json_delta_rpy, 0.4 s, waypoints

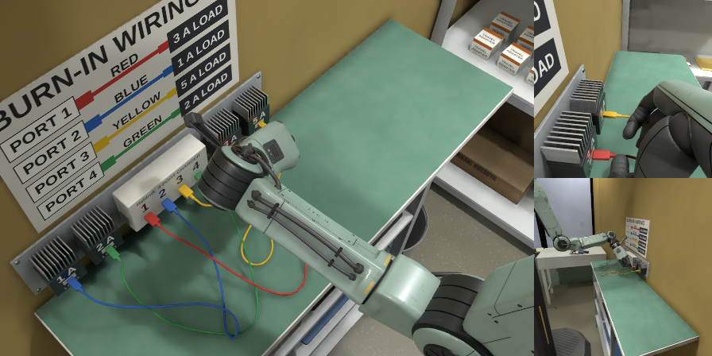R 341 -511 98, 23 -48 -85, -92 -39 -3, 13, tips 23 34 129, 23 79 130, 8 53 90, -13 48 80. Base. Camera 443 101 928, -12 -55 -82, -98 21 0

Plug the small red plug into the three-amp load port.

{"arm": {"position": {"x": -6.0, "y": 9.5, "z": 7.3}, "rotation": {"roll": 0.0, "pitch": 0.1, "yaw": 0.0}, "thumb": {"thumb_x": 0.3, "thumb_y": 0.2, "thumb_z": -0.6}, "index": {"index_x": -0.3, "index_y": -0.2, "index_z": 0.1}, "middle": {"middle_x": 0.0, "middle_y": 0.2, "middle_z": 0.1}, "ring": {"ring_x": 0.0, "ring_y": 0.3, "ring_z": -0.2}}}
